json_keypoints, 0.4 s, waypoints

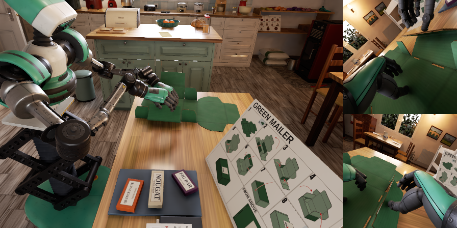R 558 -5 907, 33 27 -90, 94 -10 32, 45, tips 24 15 125, 21 74 125, 4 75 125, -12 75 122, -28 77 109. L 568 135 826, 27 -16 -95, -82 48 -31, 39, tips 19 -20 125, 21 -74 125, 4 -74 125, -12 -75 122, -27 -77 109. Base. Camera 570 -871 1400, 1 85 -52, 100 0 3
{"right": {"points": [518.3, -37.3, 1014.9, 527.9, -1.5, 896.3, 588.8, -7.8, 916.9], "thumb": [24.3, 14.8, 125.2], "index": [20.9, 74.0, 125.2], "middle": [4.1, 74.7, 125.0], "ring": [-12.4, 74.8, 121.7], "little": [-27.6, 77.1, 109.2]}, "left": {"points": [536.4, 154.7, 940.2, 544.2, 149.6, 817.0, 592.3, 121.2, 835.3], "thumb": [18.9, -20.3, 124.6], "index": [20.9, -74.1, 125.0], "middle": [4.2, -74.1, 125.1], "ring": [-12.4, -74.9, 121.7], "little": [-27.4, -77.1, 109.1]}, "base": [0.0, 0.0, 0.000]}

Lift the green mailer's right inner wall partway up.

{"right": {"points": [523.9, -45.2, 1049.5, 534.7, -16.8, 929.4, 592.7, -16.2, 950.7], "thumb": [16.6, 18.6, 124.2], "index": [20.9, 73.3, 125.1], "middle": [4.1, 74.9, 125.0], "ring": [-12.4, 74.7, 121.7], "little": [-27.5, 77.0, 109.2]}, "left": {"points": [536.1, 152.9, 929.3, 541.2, 147.8, 805.2, 594.5, 116.9, 825.6], "thumb": [25.0, -13.6, 124.6], "index": [20.9, -73.6, 125.2], "middle": [4.2, -74.2, 125.1], "ring": [-12.4, -75.0, 121.6], "little": [-27.3, -76.9, 109.1]}, "base": [-0.1, 0.1, 0.001]}
